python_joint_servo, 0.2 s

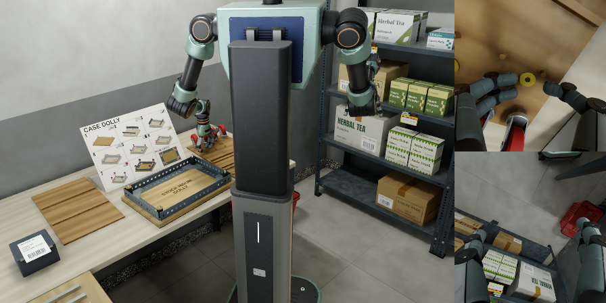R joints 20 10 90 10 -109 -90, 514 -300 221, 0 0 -100, 0 100 0, 126, tips 0 -75 146, 12 74 147, -12 74 147. L joints -4 26 74 27 -72 -18, 373 425 20, 0 0 -100, -98 20 0, 32, tips 0 25 130, 12 -24 131, -12 -24 131. Torso joints 917. Base. Camera -1195 -305 895, 83 32 -46, 34 -94 -6
right.servo_j([0.344, 0.180, 1.565, 0.179, -1.909, -1.572])
right.gripper.move(0.126)
right.move_thumb(0.000, -0.075, 0.146)
right.move_index(0.012, 0.074, 0.147)
right.move_middle(-0.012, 0.074, 0.147)
left.servo_j([-0.062, 0.447, 1.299, 0.472, -1.260, -0.319])
left.gripper.move(0.032)
left.move_thumb(0.000, 0.025, 0.130)
left.move_index(0.012, -0.024, 0.131)
left.move_middle(-0.012, -0.024, 0.131)
torso.move(0.917)
base.move(0.000, 0.000, 0.000)

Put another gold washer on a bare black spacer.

right.servo_j([0.343, 0.179, 1.566, 0.179, -1.909, -1.572])
left.servo_j([-0.039, 0.423, 1.239, 0.444, -1.227, -0.336])
